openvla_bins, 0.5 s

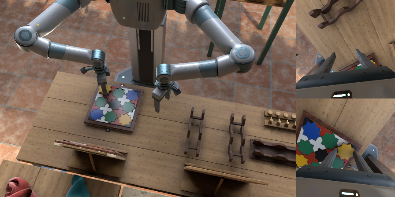R -249 -62 1656, 1 53 85, -18 -84 52, 69. L 74 26 1504, 1 53 85, -58 69 -43, 85. Base. Camera 1429, -1 -53 -85

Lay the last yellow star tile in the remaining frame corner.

128 134 137 128 128 128 157 128 128 128 128 128 128 168 128 128 128
